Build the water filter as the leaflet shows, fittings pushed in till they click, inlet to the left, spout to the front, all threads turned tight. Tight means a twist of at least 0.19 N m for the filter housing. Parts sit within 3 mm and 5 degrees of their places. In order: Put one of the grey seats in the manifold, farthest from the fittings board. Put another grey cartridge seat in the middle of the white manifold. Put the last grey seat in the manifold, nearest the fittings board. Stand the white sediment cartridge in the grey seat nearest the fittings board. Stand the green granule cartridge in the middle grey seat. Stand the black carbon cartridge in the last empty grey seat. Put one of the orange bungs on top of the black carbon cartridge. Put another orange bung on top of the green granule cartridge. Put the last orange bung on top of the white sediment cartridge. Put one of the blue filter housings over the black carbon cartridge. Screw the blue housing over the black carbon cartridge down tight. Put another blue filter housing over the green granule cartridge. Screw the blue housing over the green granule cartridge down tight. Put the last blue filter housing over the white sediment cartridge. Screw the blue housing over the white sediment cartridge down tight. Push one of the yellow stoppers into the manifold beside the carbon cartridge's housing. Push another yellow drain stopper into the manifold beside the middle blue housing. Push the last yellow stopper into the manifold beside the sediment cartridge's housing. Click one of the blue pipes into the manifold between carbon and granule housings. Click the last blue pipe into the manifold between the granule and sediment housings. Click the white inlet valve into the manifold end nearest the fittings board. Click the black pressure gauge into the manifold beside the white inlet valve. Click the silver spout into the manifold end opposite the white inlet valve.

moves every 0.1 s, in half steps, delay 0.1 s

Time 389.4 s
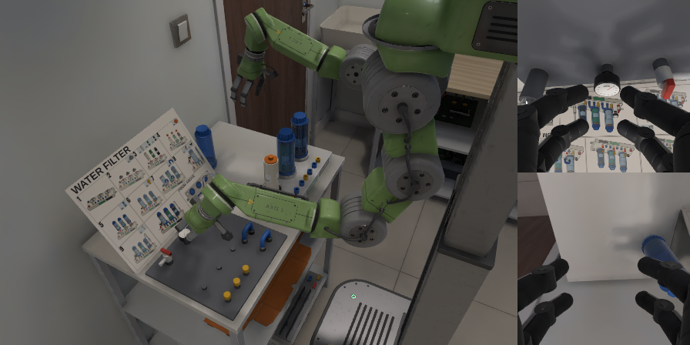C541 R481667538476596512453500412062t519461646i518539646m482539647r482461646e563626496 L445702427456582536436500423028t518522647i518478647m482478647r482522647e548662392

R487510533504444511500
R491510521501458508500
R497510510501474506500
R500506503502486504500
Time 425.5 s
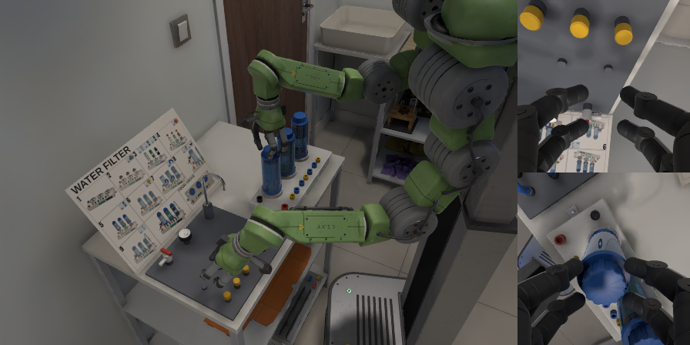C541 R499677476500600500446500584037t519474646i518527646m482526646r482473647e574633488 L463702392446582520465500406028t518522647i518478647m482478647r482522647e572661393

hold
Rm500501500r500501500
Rt500505500i500496500m500496500r500505500
Rr500505500
Rt500505500i500496500r500505500
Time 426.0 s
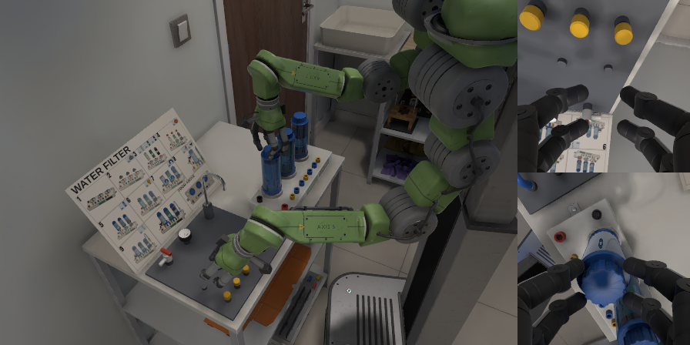C541 R499677477500600500444500583032t519477647i518525646m482525646r482476647e573632488 L463702392446582520465500406028t518522647i518478647m482478647r482522647e572661393

Rt500505500i500496500m500496500r500505500
Rt500505500i500496500m500496500r500505500
Rt499500500i500496501r500505500
Ri500496500m500501500r500500499
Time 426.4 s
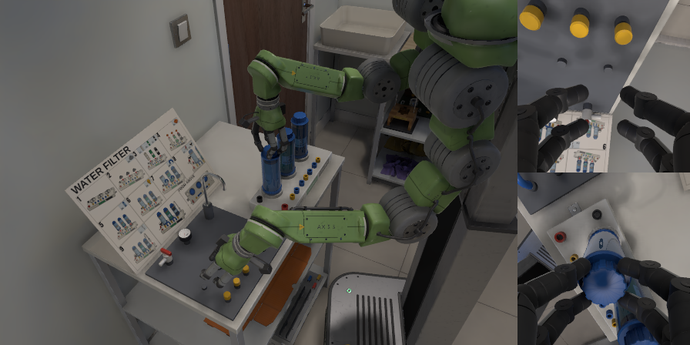C541 R499677476500600500444500583024t519481647i518521647m482521646r482481647e573632488 L463702392446582520465500406028t518522647i518478647m482478647r482522647e572661393

Rt500510496i500488496m500488496r500513495
Rt500524489i500471485m500470486r500531484
Rt500531484i500460476m500460477r500542475
R502498501500516500500r500541475
R502498501500544500500i500461476m500461477r500541475
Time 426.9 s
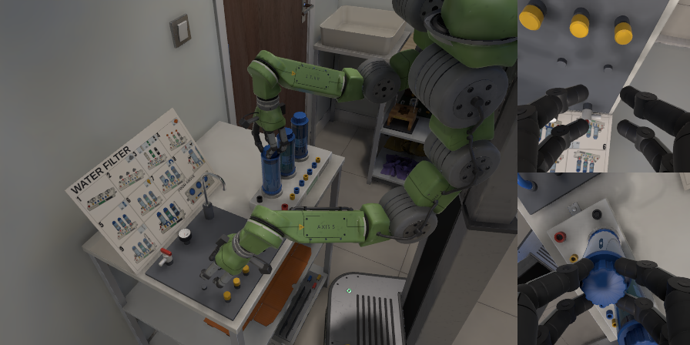C541 R499677477500600500444500583017t519484645i518518646m482518645r482483646e573632488 L462702392446582520465500406028t518522647i518478647m482478647r482522647e572661393

R502498501499572502500t499530483i500458473m500459474r500543472
R503498502499594502500m500458473
R503498502498608499500t499531482i500456471m500457472r500544470
R503498502498612499500e496510499
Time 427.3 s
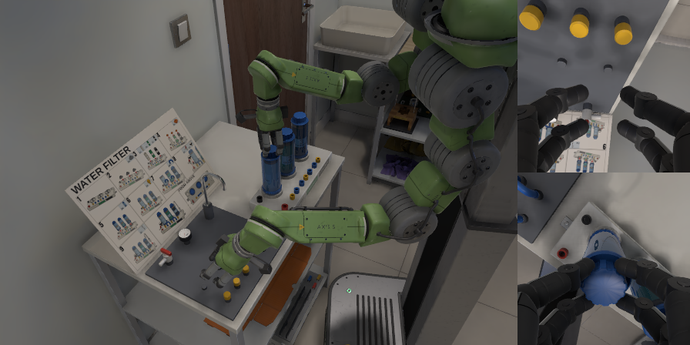C541 R499678477500600500489500599017t519485645i518518646m482518645r482483646e573635488 L462702392446582520465500406028t518522647i518478647m482478647r482522647e572661393

R504498501500610500500e502502501
R504498501500610500500e500500500
R504498501499610502500e502500501
R504498501499610502500
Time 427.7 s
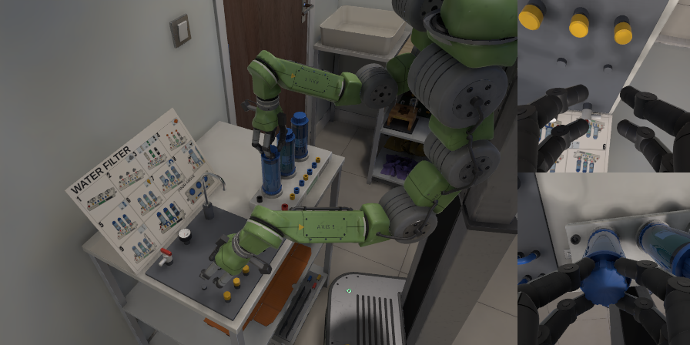C541 R499678477500600500565500576017t519485645i518518646m482518645r482483646e573637488 L462702392446582520465500406028t518522647i518478647m482478647r482522647e572661393

R504498501498610499500e496506499
R504498501498612499500e498500499
R504498501500612500500e500498500
R504498501500610500500e500502500
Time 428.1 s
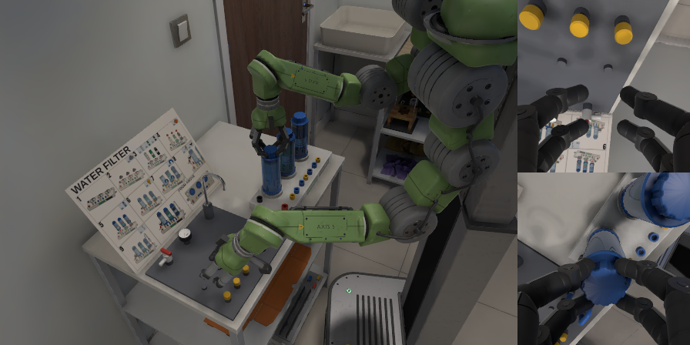C541 R499678477500600499600500504017t519485645i518518645m482518645r482483646e573637488 L462702392446582520465500406028t518522647i518478647m482478647r482522647e572661393

R504498501500610500500e500502500
R504498501500610500500e498500499
R504498498500610500500e500498500
R504498498500612500500e500500500
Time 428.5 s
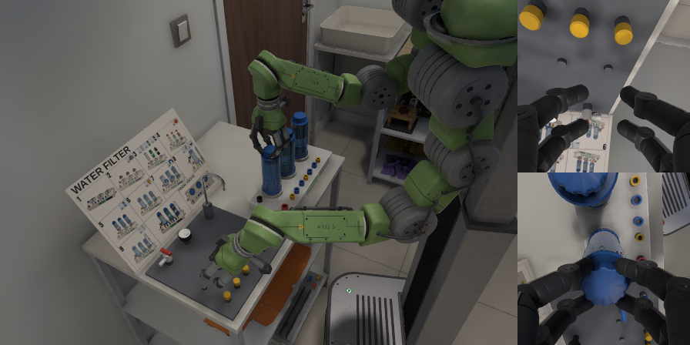C541 R499678477500600500572500430017t519485645i518518646m482518645r482483646e573638488 L462702392446582520465500406028t518522647i518478647m482478647r482522647e572661393

R503498500500610500500e500500500
R503498500500610500500e498500499
R503498500500610500500e498498499
R503498500500610500500e498498499
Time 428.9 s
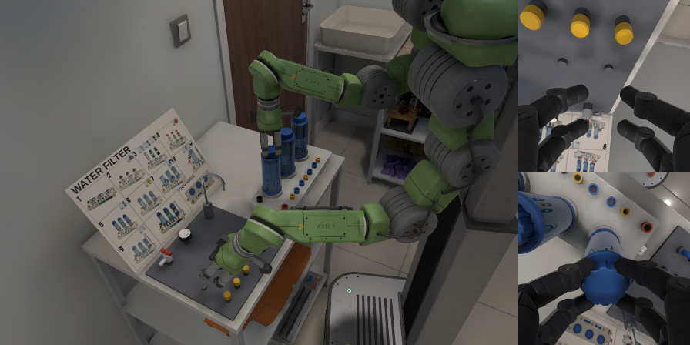C541 R499678477499600500497500400017t519485645i518518646m482518645r482483646e573638488 L463702392446582520465499406028t518522647i518478647m482478647r482522647e572661393

R503498500500598500500
R503498500500582500500e496504499
R501498498500566500500e500494500 Le500500500
R503498500500554500500
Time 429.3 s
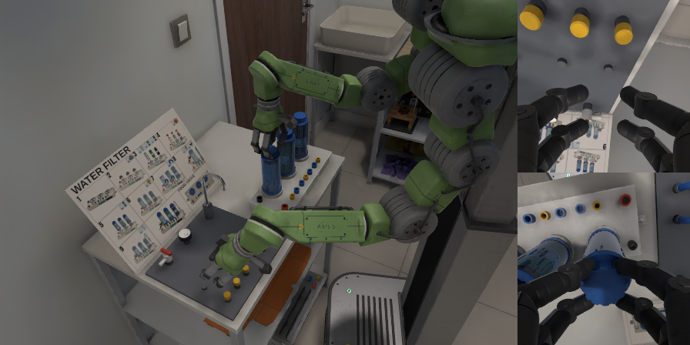C541 R499678477500600500432500426017t519485645i518518646m482518645r482484646e573639488 L462702392446582520465500406028t518522647i518478647m482478647r482522647e572661393

R503498500500548500500
R501498498500546500500e499496502 Le498502499
R501498498498548499500
R503496500498548499500e500494500 Le498502499
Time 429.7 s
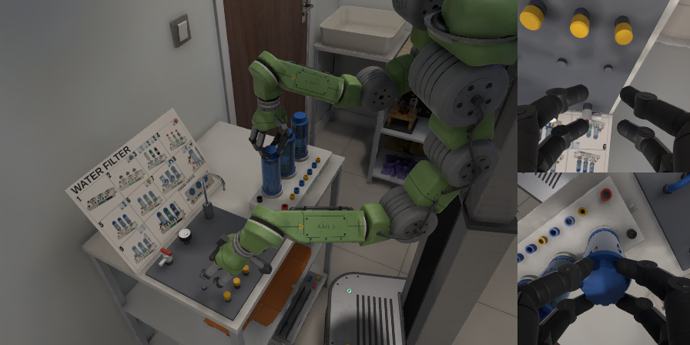C541 R499678477500600501410500457016t519485645i518517645m482518645r482483646e573638488 L463702392446582520465500406028t518522647i518478647m482478647r482522647e572661393

R503496500500548500500i501456470
R501498498500548500500
R503498500500540500500e497500500 Le498502499
R502496501500528500500
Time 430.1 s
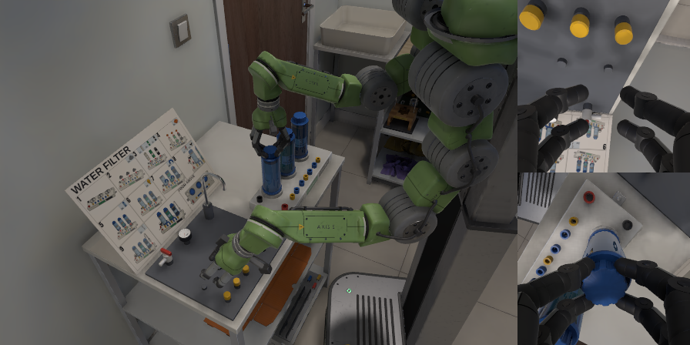C541 R499678477500600500401500490016t519485645i518517645m482518645r482483646e572638488 L462702392446582520465500406028t518522647i518478647m482478647r482522647e572661393

R502498501500494500500
hold
hold
hold
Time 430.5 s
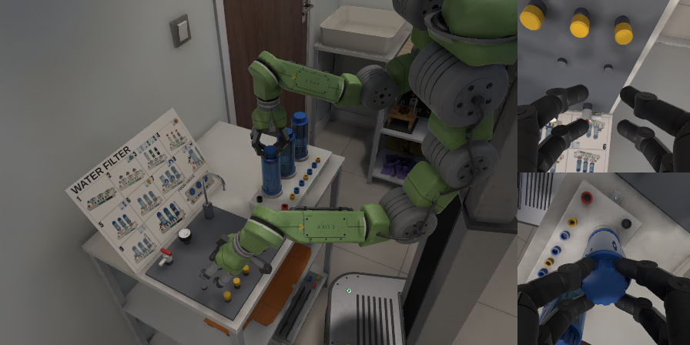C541 R499678477500600500400500490017t520485645i518518646m482517645r482484646e573638488 L462702392446582520465500406028t518522647i518478647m482478647r482522647e571661393

hold
Rt499521489i500469484m500470485r500532483
R503498500t500505498i500492497m500492497r500508497
Rt500499500i500501500m500501500r500499500
Rt500499500m500501500r500499500
Rt500499500i500502500m500501500r500499500
Rt500498500i500502500m500501500r500498500
Rt499492500i500507500m500506500r500492500
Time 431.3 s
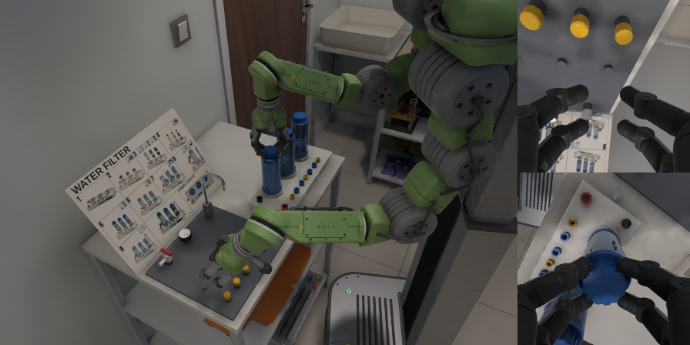C541 R499678477500600501400500492023t520482646i518521646m482520646r482481646e573638488 L463702392446582520465500406028t518522647i518478647m482478647r482522647e572661393

Rt499490500i500508500m500509500r500491500
Rt499493500
Rt499498501i500502501m500502501r500498501
hold
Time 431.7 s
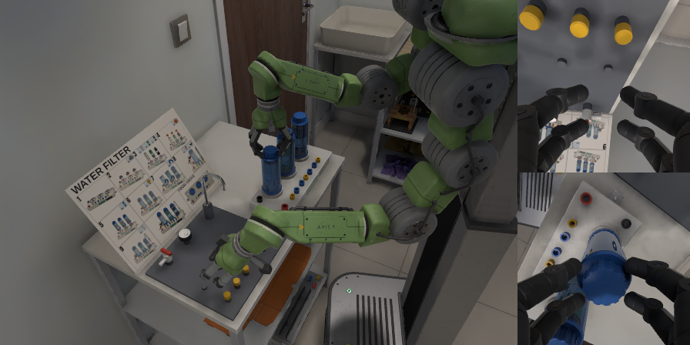C541 R499678477500600500400500492039t518473647i518528647m482528647r482473647e573638488 L463702392446582520465500406028t518522647i518478647m482478647r482522647e572661393

Ri500499500
R502494501
R502484501
R501474508
R497468533497496500500
R494468562496494499500
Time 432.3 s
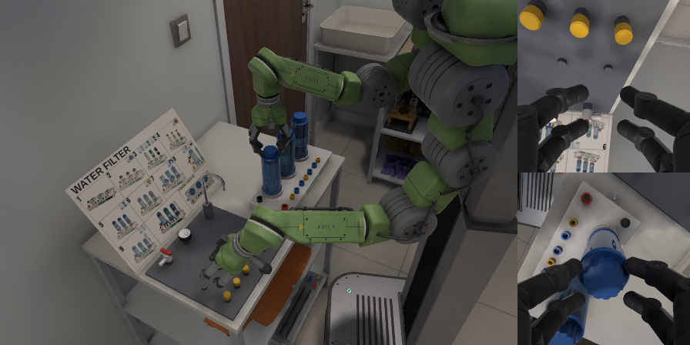C541 R499675477500600500400500492038t518473647i518527646m482527647r482473647e572636488 L462702392446582520465500406028t518522647i518478647m482478647r482522647e572661393

R493476589494494498500
R495486606493492499500
R501496614494492501500
R509504614496492499500
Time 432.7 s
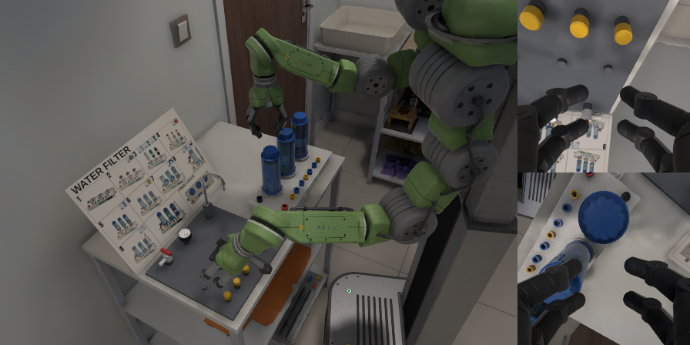C541 R498670497500600495401500486038t518473647i518527646m482527647r482473647e571631494 L462702392446582520465500406028t518522647i518478647m482478647r482522647e571661393

R518514612496492499500
R526522608494490498500
R536530603494490498500
R545538597496492499500
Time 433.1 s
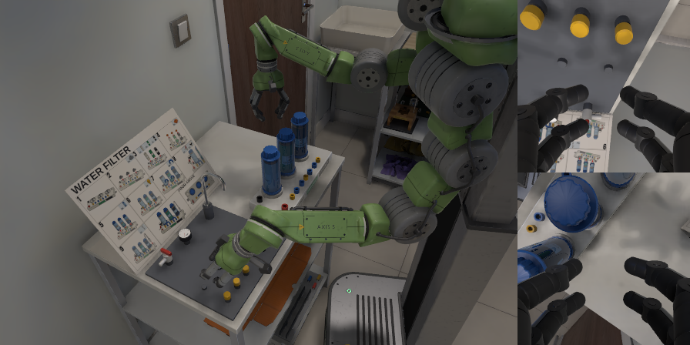C541 R501673518502600490402500481038t518473647i518527646m482527647r482473647e571630500 L463702392446582520465500406028t518522647i518478647m482478647r482522647e572661393

R557544589496492499500
R566548578497492498500
R573554569497492498500
R579556558496492499500e529514505
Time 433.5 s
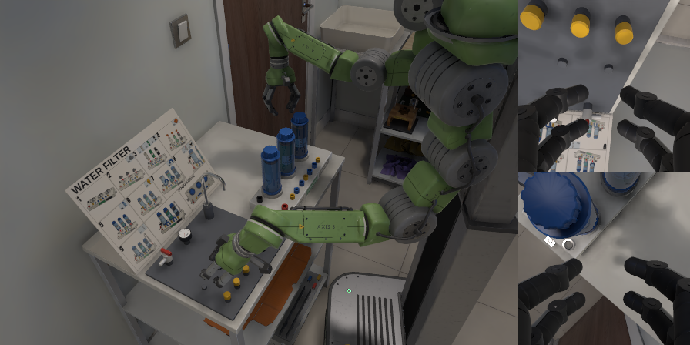C541 R514683539504599486404500474038t518473647i518527646m482527647r482473647e576634505 L463702392446582520465500406028t518522647i518478647m482478647r482522647e572661393

R585558550496492499500e533512501
R590558541497492498500
R592560532495492496500
R592558525497494498500
